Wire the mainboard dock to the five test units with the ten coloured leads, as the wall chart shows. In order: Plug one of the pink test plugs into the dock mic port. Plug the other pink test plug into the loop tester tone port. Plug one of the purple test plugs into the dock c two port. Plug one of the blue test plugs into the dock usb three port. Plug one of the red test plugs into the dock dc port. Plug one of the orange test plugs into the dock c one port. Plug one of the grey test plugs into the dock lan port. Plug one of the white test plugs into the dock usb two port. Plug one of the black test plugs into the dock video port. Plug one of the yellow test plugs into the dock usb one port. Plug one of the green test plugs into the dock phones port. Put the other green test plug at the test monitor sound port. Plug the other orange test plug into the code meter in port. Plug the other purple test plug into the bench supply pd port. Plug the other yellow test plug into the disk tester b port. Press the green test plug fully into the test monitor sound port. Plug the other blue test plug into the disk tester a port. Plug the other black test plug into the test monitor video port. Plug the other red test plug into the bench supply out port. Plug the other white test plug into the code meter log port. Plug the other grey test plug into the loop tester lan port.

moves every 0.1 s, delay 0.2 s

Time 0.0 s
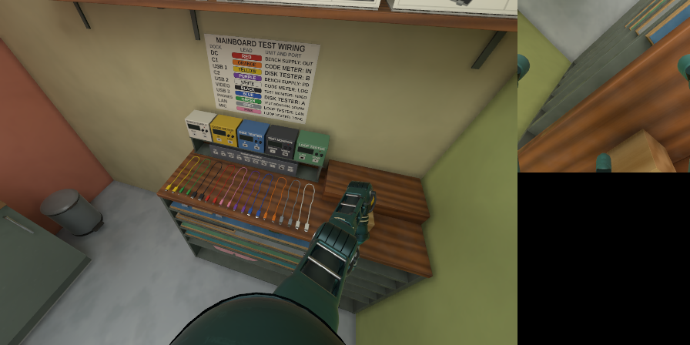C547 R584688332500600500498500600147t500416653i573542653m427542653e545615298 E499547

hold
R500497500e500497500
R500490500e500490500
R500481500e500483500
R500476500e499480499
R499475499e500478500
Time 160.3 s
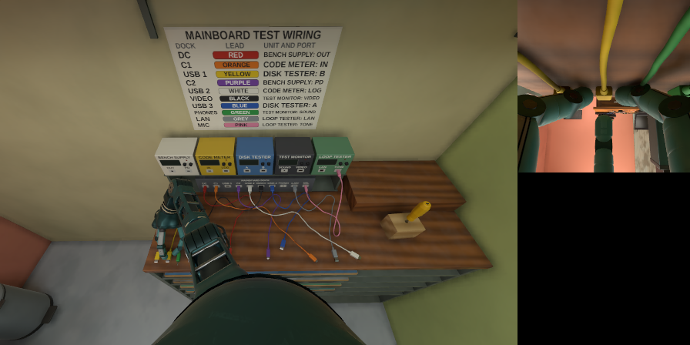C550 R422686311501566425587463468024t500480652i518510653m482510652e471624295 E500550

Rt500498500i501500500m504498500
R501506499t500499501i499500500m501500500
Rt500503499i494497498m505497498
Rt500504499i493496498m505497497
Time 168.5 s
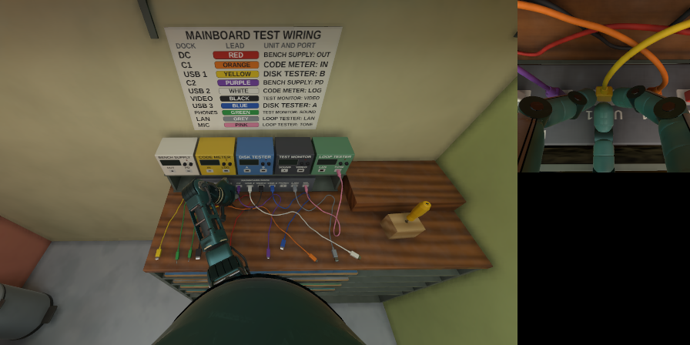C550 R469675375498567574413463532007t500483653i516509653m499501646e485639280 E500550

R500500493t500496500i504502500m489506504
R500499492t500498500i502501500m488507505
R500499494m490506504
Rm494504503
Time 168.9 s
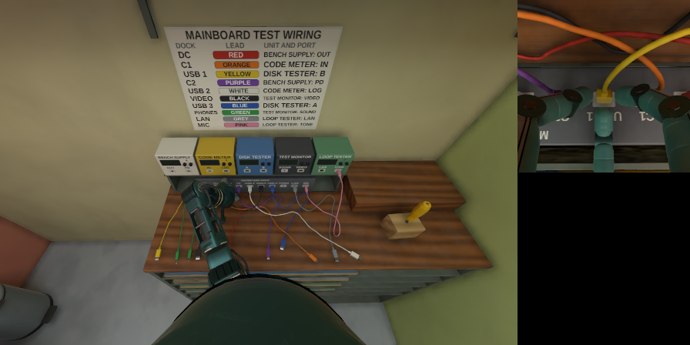C550 R469675372498567574413463532020t500478652i519511653m491505648e485640278 E500550

R500501500m496502502
hold
hold
hold
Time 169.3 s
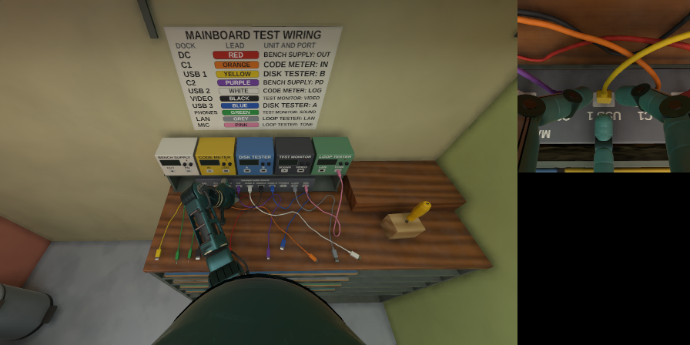C550 R469675371498567574413463532025t500479652i519511652m483510652e485640277 E500550

R500491493500501500500t500499500m498501500
R499483487501503502500
R496484487505512507500
R494491493508521513500
R493497495510527517500
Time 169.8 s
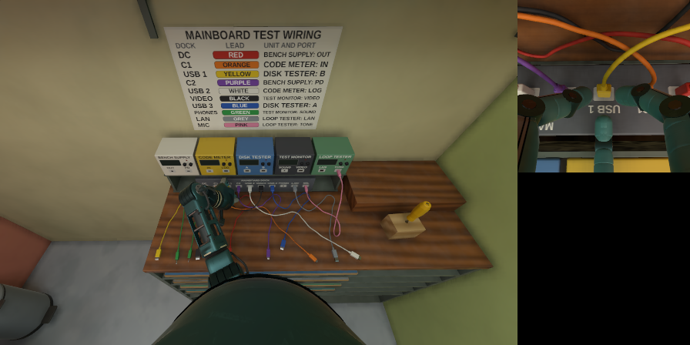C550 R469672369499567574414462534027t500478652i519511652m481511652e486641276 E500550

R493499495510529518500
R493500494510530519500
R492500495510530519500
R491501494509531519500
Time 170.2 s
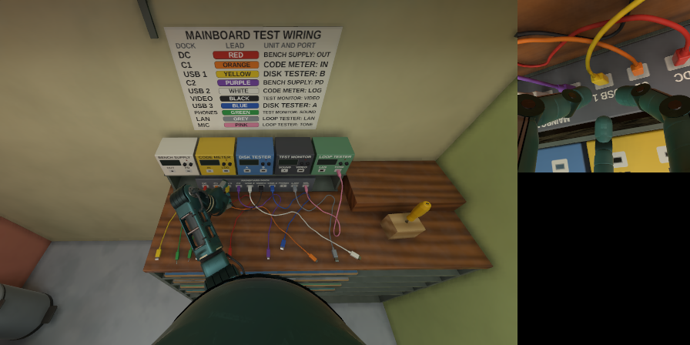C550 R467669366512558580439440553028t500478652i519511652m480511652e483641275 E500550

R490501494508531518500
R488500494506531518500
R488500493504531518500
R487499492502532518500
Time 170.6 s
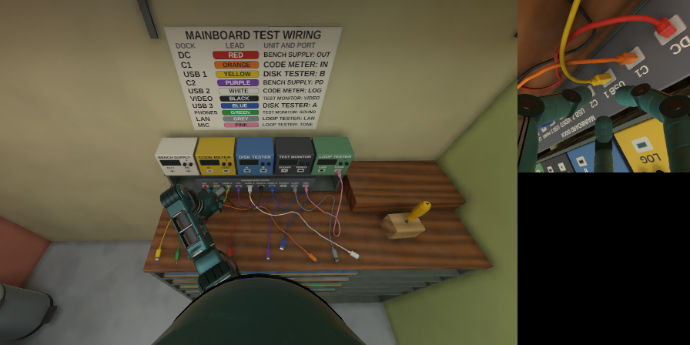C550 R464669364533554578483422561028t500478652i519511652m480511652e479639277 E500550

R485499490500533518500
R484498489498533517500
R484498487495533516500
R484498485492533515500
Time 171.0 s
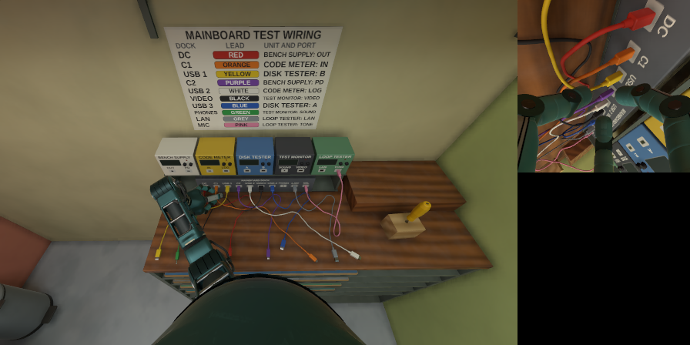C550 R460670360548560564524421556028t500478652i519511652m480511652e474634283 E500550

R485498482490533514500
R486499478488532513500
R487500474486532512500
R488501472484531511500
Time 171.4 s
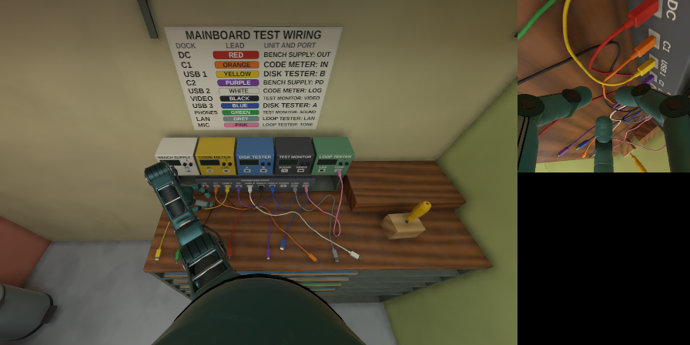C550 R452669353557577528567437538028t500478652i519511652m480511652e469626291 E500550

R489503471482531509500
R488504472481531509500
R488505472480531508500
R489507471480530507500
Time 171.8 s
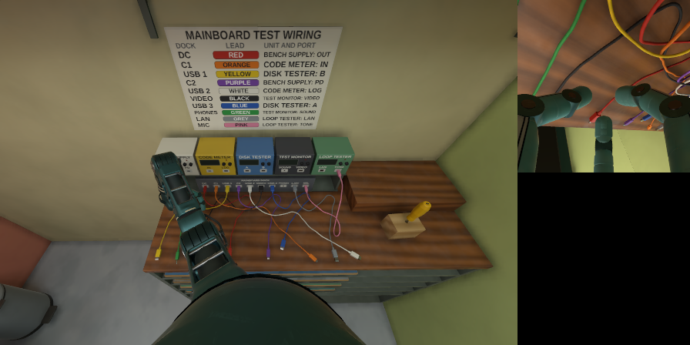C550 R447670340548587486588454515028t500478652i519511652m480511652e470622296 E500550

R492509469479529506500
R495512468478527505500
R498512470478524503500
R500511475482519502500
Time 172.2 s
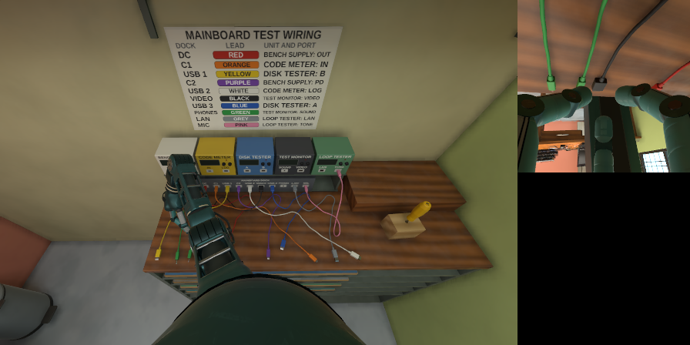C550 R442672329528582451593463491028t500478652i519511652m480511652e475623298 E500550

R501509481486515502500
R501506489492509501500
hold
hold
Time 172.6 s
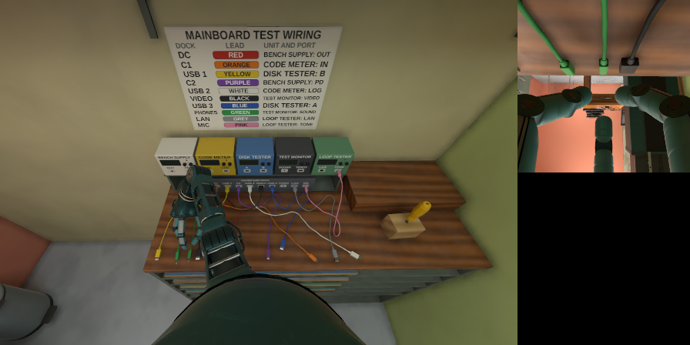C550 R441676317505565424588462473028t500478652i519511652m480511652e481628295 E500550

hold
R500506503500499500500t500504500i496498500m504498500
R499511506500498500500
R499515507500498500500t500504500m504498500
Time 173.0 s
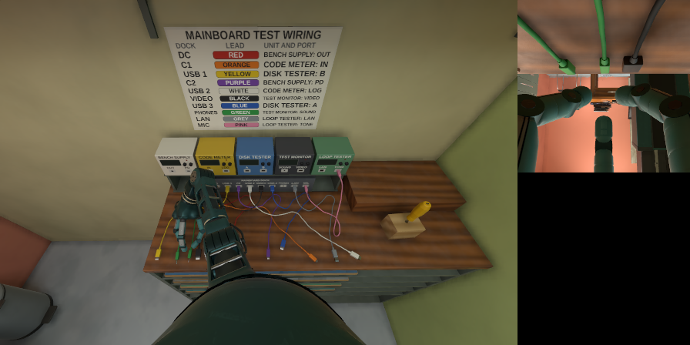C550 R441677315501561421587461470028t500478652i519511652m480511652e482628295 E500550

R498515505501498500500t500507497i490494495m510494495
R499515499t500501500i499500500m501499500
R500512493t500505498i493496497m507496497
R501507488t500497502i504502503m496502503
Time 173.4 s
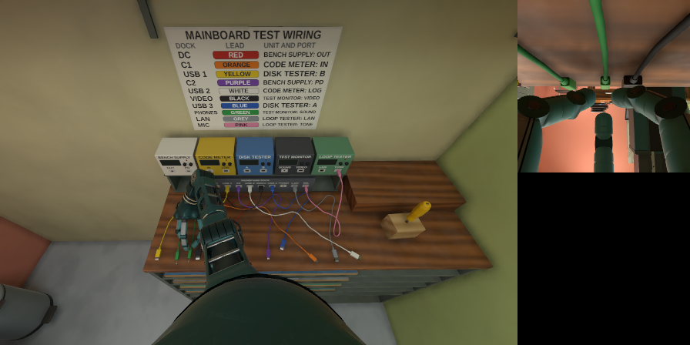C550 R440682317503561421588461473017t500483652i514508652m485508652e480624299 E500550

R501502486i503502502m497502502
R500500490i505503502
Ri504502501
hold
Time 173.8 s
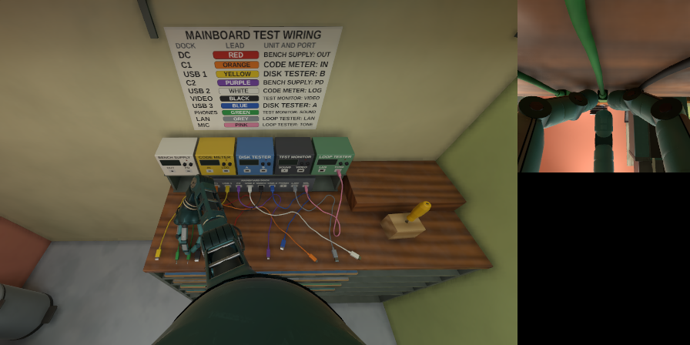C550 R440686313503562421588461473014t500483652i513507652m487508652e480628295 E500550

hold
hold
R501501498t500503500i498499500m503498500
R501502496t500505500i496498500m505497500
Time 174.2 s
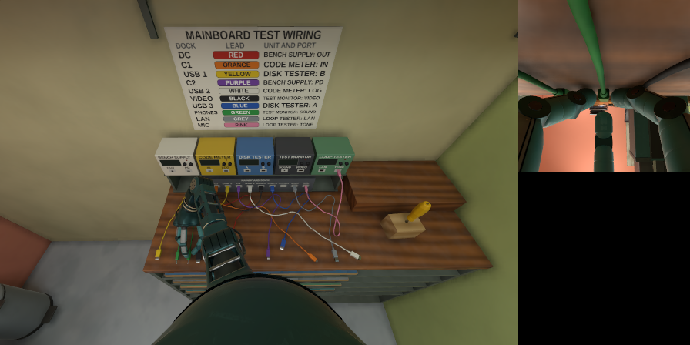C550 R440686312503562421588461473018t500482653i515509653m485509653e481629294 E500550

R500504495t500505500i496497500
R500505497t500505500i495497500m504498500
Rt500503499i496498498m504498498
R500504499t500505498i493496497m506496497
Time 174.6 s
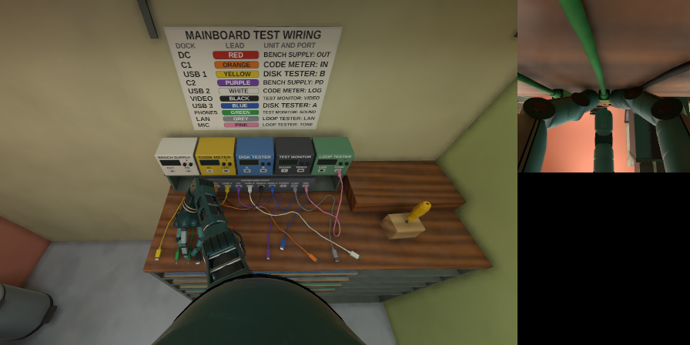C550 R441686311503562422588461473012t500486653i513508653m488507653e481630293 E500550

Rt500506497m506496497
Ri493496497
hold
R500504499
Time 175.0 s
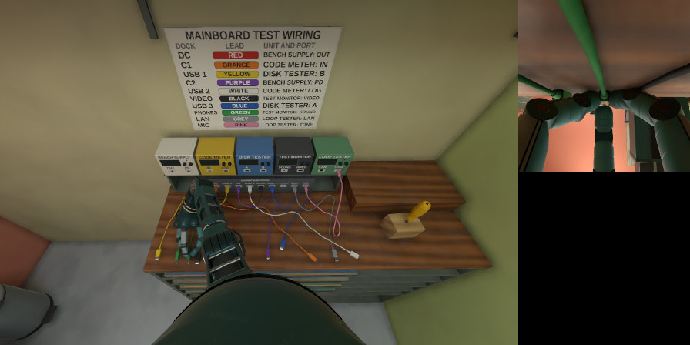C550 R440686311503562421588461473005t500487653i512507653m494503651e481629293 E500550

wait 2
R498497508505496499500t500508497i490494495m504498498
R496490518512491497500t500509496i489493494m504497497
R496483530518485496500
R500479536522481494500t500506497i491495496m500500499
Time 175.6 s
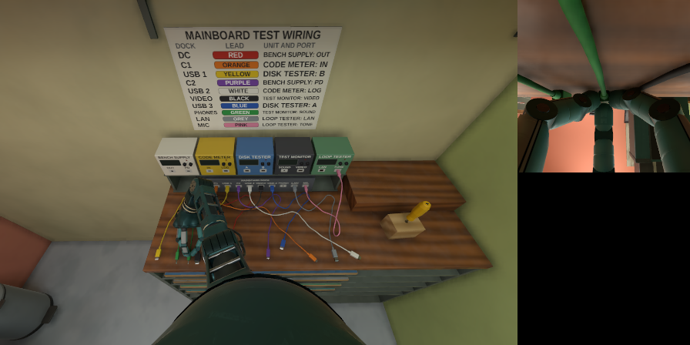C550 R440686312505563423588461473004t500488653i512507653m496502650e480629294 E500550

R506476539523478491500t500504498i494497497m497502502
R512477535522475488500
R519481529520474485500t500505497i493496496m499501501
R526485523519474482500t500507497i492495496m501499500
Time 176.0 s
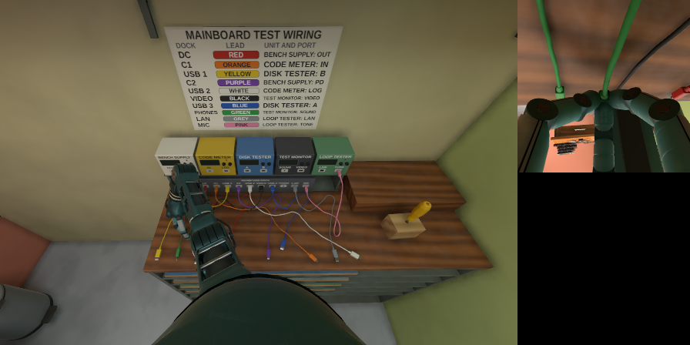C550 R441679326527581448590460484003t500487653i512507653m497501649e474624296 E500550

R532487520519474481500i491495496m502499499
R534488519520474481500t500508496i490494495m503498498
R536490517519473482500t500509496i489494494m503498498
R537492515517472482500i489493494m504498498
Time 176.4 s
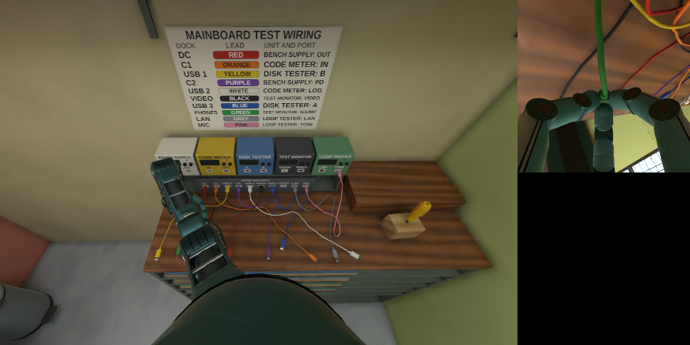C550 R452672338558580487581442502003t500487653i512507653m497502650e470625292 E500550

R542495510513471481500
R547499505509470480500
R553501501503470479500
R556501501497470478500
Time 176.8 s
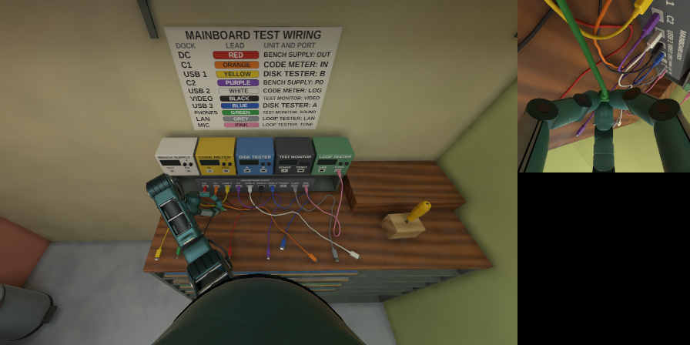C550 R467668346572562531561422514002t500488653i512507653m498501649e475636280 E500550

R555500504492471478500
R553500507489471479500
R549500512487471480500
R545500517486471481500
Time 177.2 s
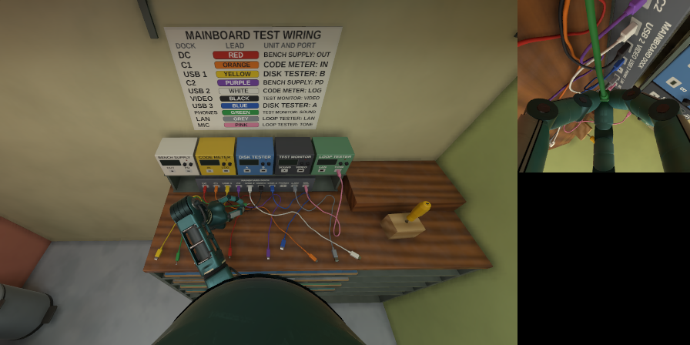C550 R489667348567543561526410534002t500488653i512507653m498501649e489645266 E500550

R540502520485471482500
R536505521485470483500
R535509520485469484500
R534511519486469485500
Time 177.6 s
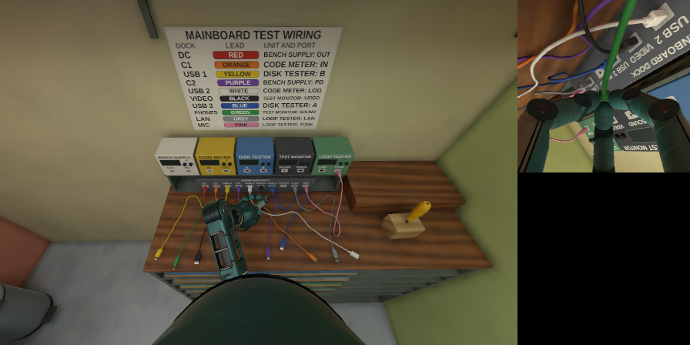C550 R506667354552540576490415552002t500488653i512507653m499501649e498648260 E500550

R531511519486469485500
R528510520487469485500
R523508517488470486500
R519507512489472486500
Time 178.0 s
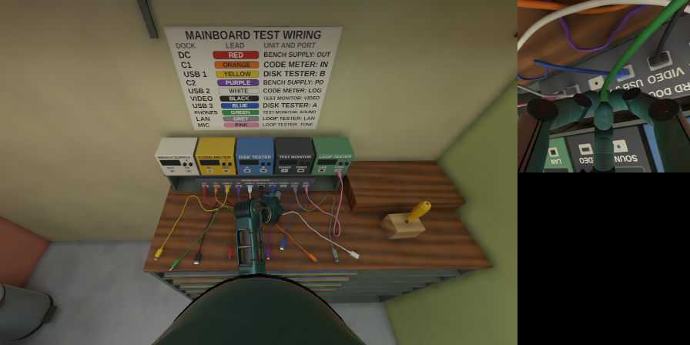C550 R521671363523549584444436552001t500488653i512507653m499501649e502648260 E500550

R513506507491476488500
R509504506494482491500t500506497i492494495m498501500
R504502503497490495500i492494495
Ri492494495
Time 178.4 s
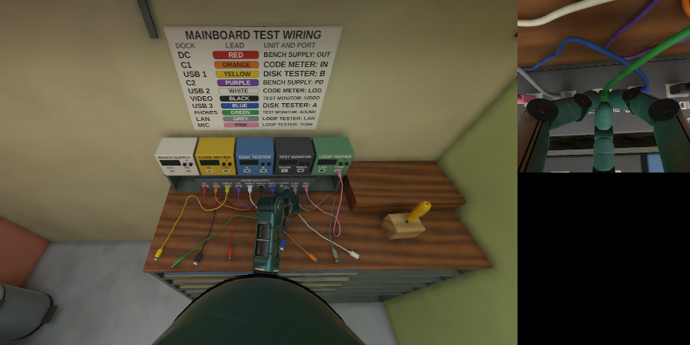C550 R528674369501559581416456533001t500488653i512507653m499501649e506647264 E500550

R500500500t500505498i495496497m497501502
Ri495496497
R500500500499500500500i495496497
R500500503496499500500t500505498i494495497
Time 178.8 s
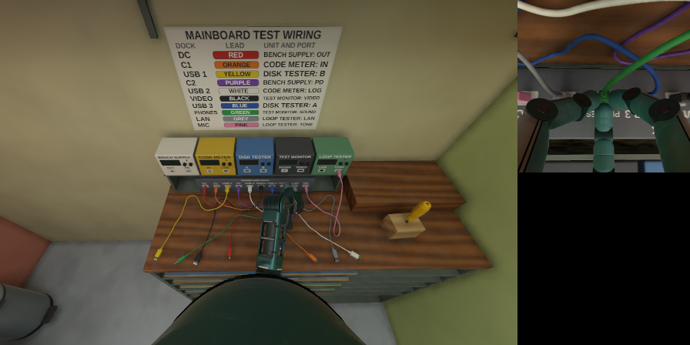C550 R529675369496561579412461526003t500487653i512507653m497502649e507647265 E500550

R500501506494498501500
R500500507495498501500
R500500504
R500500503
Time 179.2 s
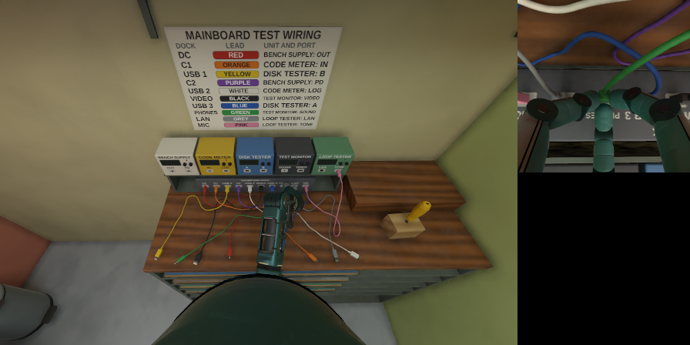C550 R529675371495565576412462527005t500487653i512507653m495503650e507646268 E500550

R499500503
R499500504
R500500505i493495496m501499499
R500500505t500506497i492494496m502499499
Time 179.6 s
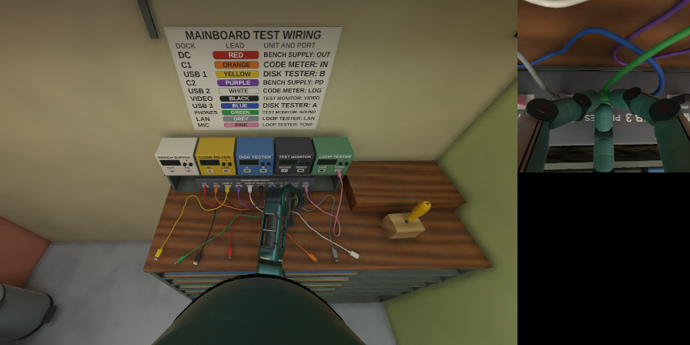C550 R529676372494567574412462527005t500487653i512507653m495503650e508645270 E500550

Rt500507496i491494495m503498498
Rt500508496i491493495m503498498
Rt500509496i490493494m504498497
Ri489492494
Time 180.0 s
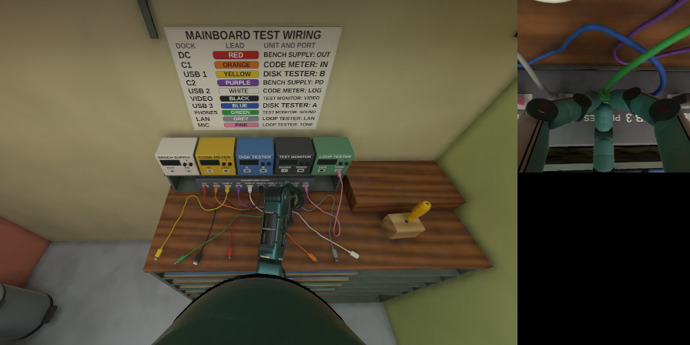C550 R529676373494567574412462527003t500488653i512507653m496502650e508645271 E500550

Rt500512495i486490492m507496496
R500500504t500515492i482488489m510494493
R500500505i482488488
R500500506i482488489m507496495
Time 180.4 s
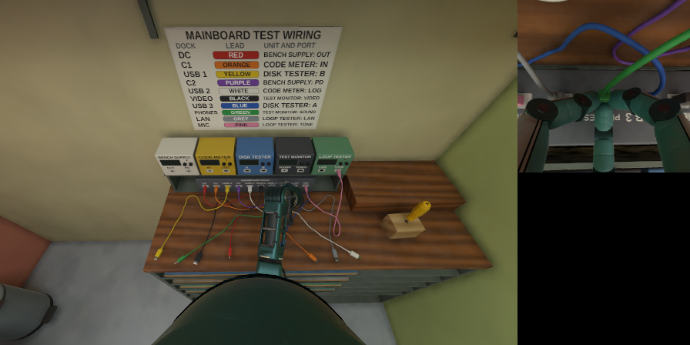C550 R529676373494567574412462527002t500488653i512507652m498501648e508645271 E500550

R500501506t500514493i483489490
R500501506i483488489
Ri482488489
Ri483488489
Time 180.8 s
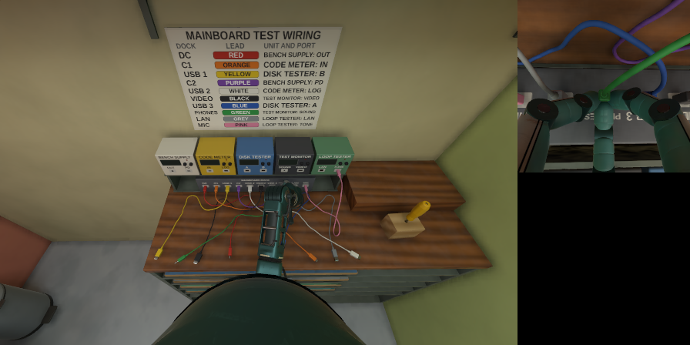C550 R529675374494567574412462527000t500488652i512507652m500500647e508645272 E500550

Ri483488489
R499501505t500512494i485489491m505497497
R499501502t500511494i486490492m503498498
R500501500t500511495i487491493m502499499
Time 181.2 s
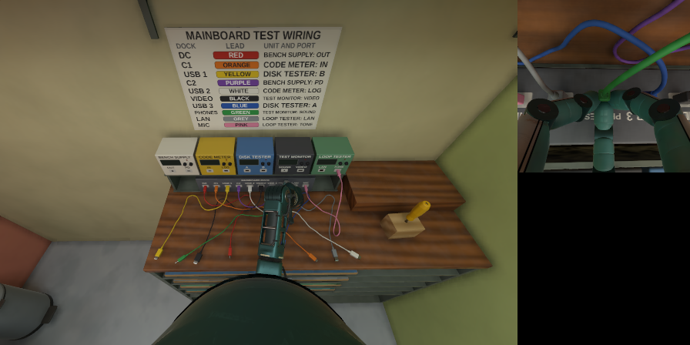C550 R529675374494567574412462527000t500488652i512507652m500500647e508645272 E500550

R500501497t500510495i488491493
R500500495i488491493m501499499
R500499493t500508496i490492494m499500500
R500499493t500507497i492493496m498501501
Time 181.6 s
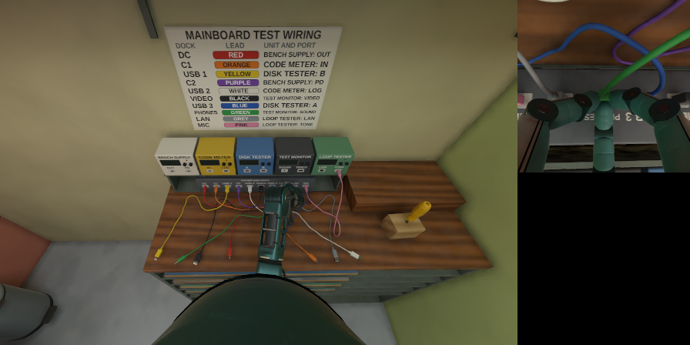C550 R529675372494567574412462527001t500488653i512507653m500500648e508645270 E500550

Rt500505498i494494497m497502502
Rt500504498i495495497m496502502
Rt500505498i494495497
Ri494495497
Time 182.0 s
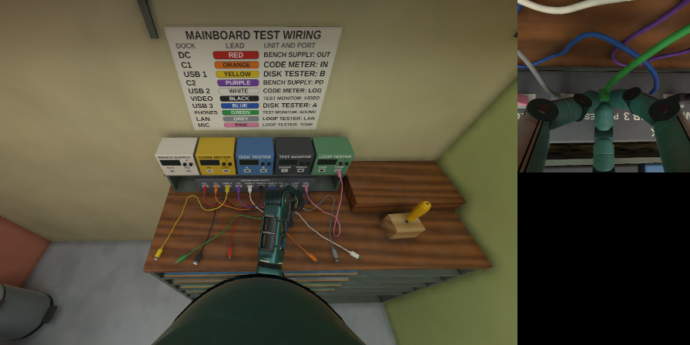C550 R529675370494566574412462527002t500488653i512507653m498501648e508646268 E500550

Ri494495497
Ri494495496
Ri494495496
R501500501503501500500i494495496
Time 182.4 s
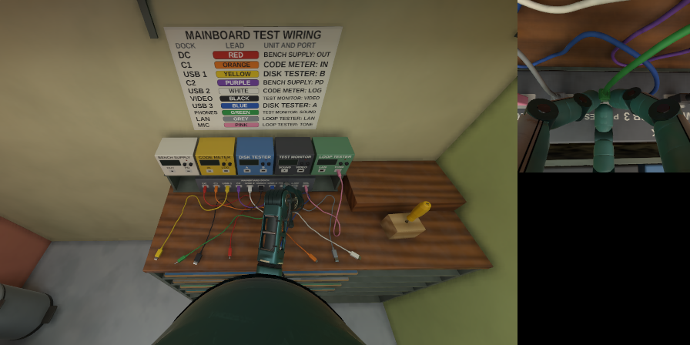C550 R529675370494566574412462527005t500487653i512507653m495503650e508646268 E500550

R501501502507503499500i494495497
R501501502507503499500i494495497
R500501502i494495497
R500500503i494495497
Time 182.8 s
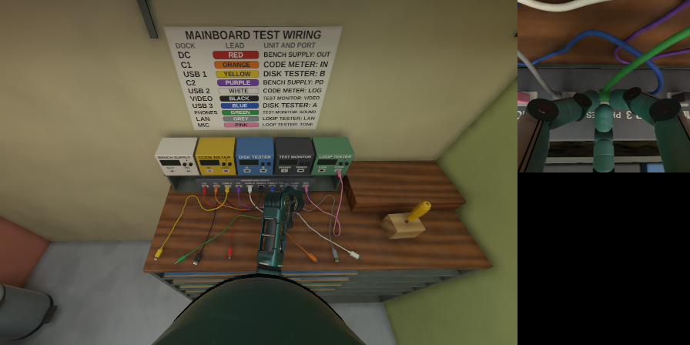C550 R529675370496562578412461527005t500487653i512507653m495503650e507646267 E500550

R500500504i494495497
R500500504i494495497
R500500503i494495497
R500500502i494495497
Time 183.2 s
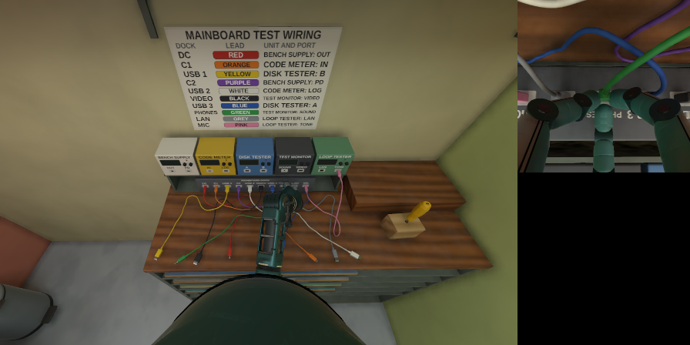C550 R529675372497561579412461527005t500488653i513507653m495503650e507646266 E500550

Ri494495497
Ri494495497
Ri494495497
Ri494495497
Ri494495497
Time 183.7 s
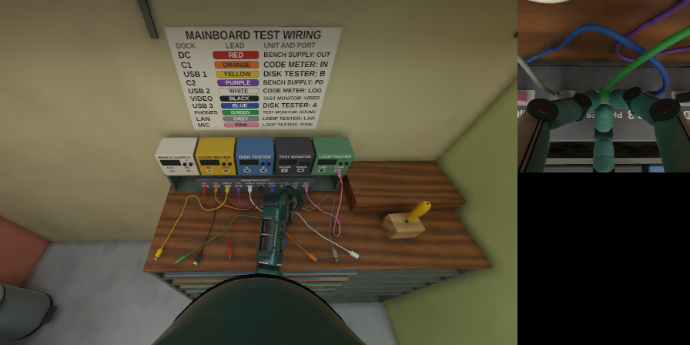C550 R530675373497561579412461527005t500488653i513507653m495503650e507646267 E500550

R500500501t500507497i492493496m502499499
R500500502t500511494i487490492m507496495
R500500504t500513493i484489490m510494494
R500500505t500515492i482488488m511494493
R500500507t500517491i479486486m512493492
R500500508t500519489i476484483m513493490
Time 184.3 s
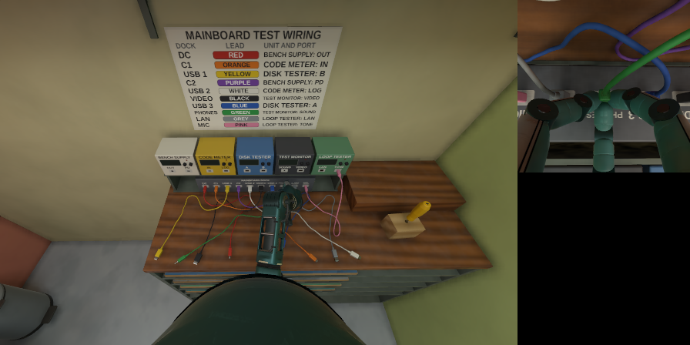C550 R530675373497561579412461527001t500488652i512507653m499500647e507646268 E500550

R499500509t500522486i474483480m515491487
R499501509t500524485i471482477m517490485
R499501511t500525483i470481475m518489483
R500501513t500525484i470481475m518490484
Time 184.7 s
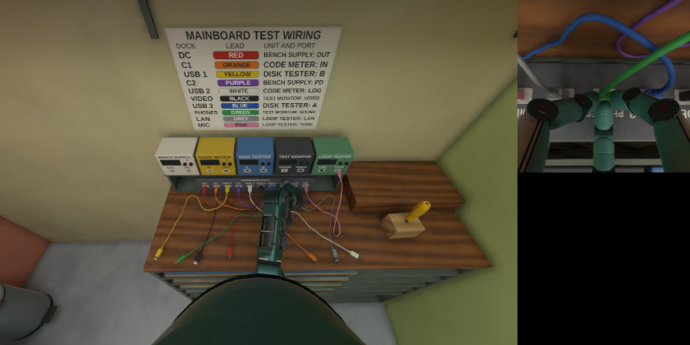C550 R530675375497561579412461527000t500489652i511507652m500500647e507645270 E500550

R500502514i470481475
Ri470481476m518490484
Rt500522486
hold
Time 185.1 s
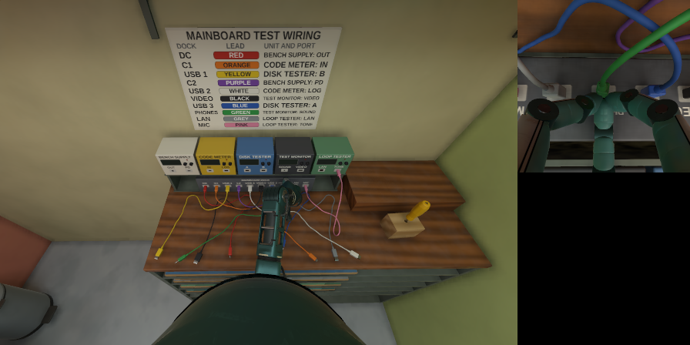C550 R529674378497560580412461526000t500491651i509505651m501499646e508645273 E500550

hold
Ri473484479m517490485
Rt500513492i482490487m507496493
Rt500500498i497498497m492505502
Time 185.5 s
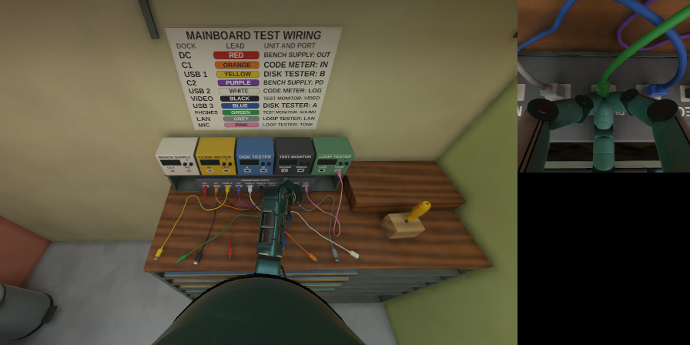C550 R529674378497560580412460526000t500490651i509505651m502499646e508644273 E500550

Rt500492501i506504501m483510506
Ri506504501m481511507
R500502503m478513509
Rt500497501i503502501m478513508
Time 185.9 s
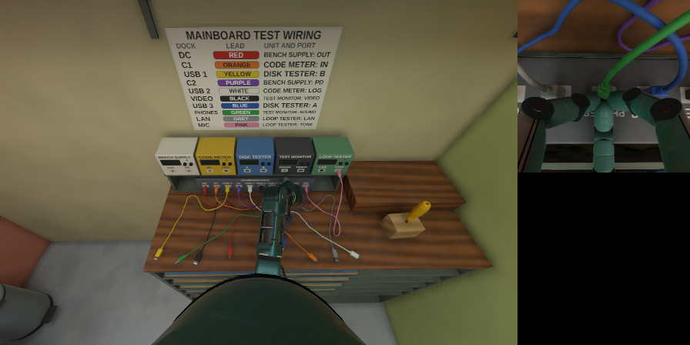C550 R529675378497561579412461527003t500485651i512507651m499501646e508644273 E500550

Rm477513508
Rm476514508
R500497506m475514508
R500497504m474515508
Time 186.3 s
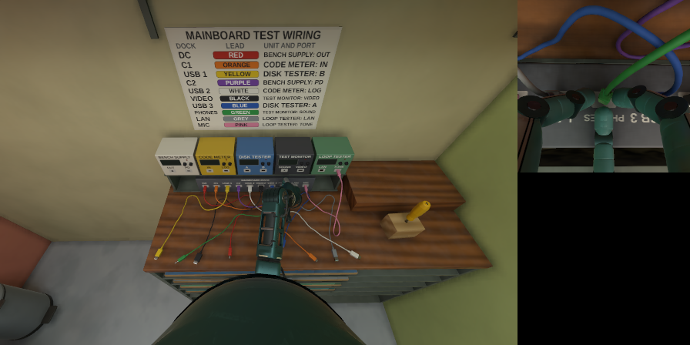C550 R529676377497561579412461527013t500481652i516509652m493504648e507645272 E500550

R500497502m473515507
R500497500m475515506
R500497498m476514506
R500498497
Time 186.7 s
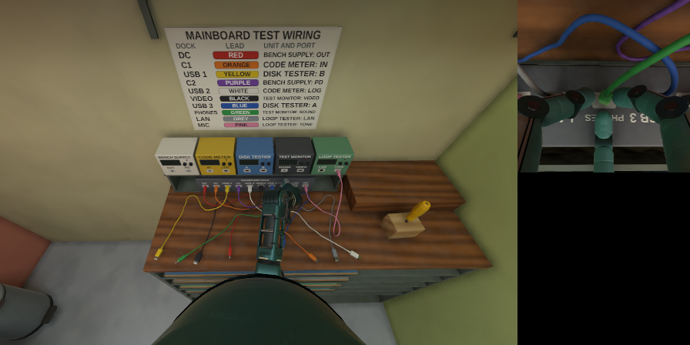C550 R529676375497561579412461527020t500481653i516509652m485509651e507645271 E500550

R500498499m482510505
Rm486508504
Rm489506503
Rm491505503
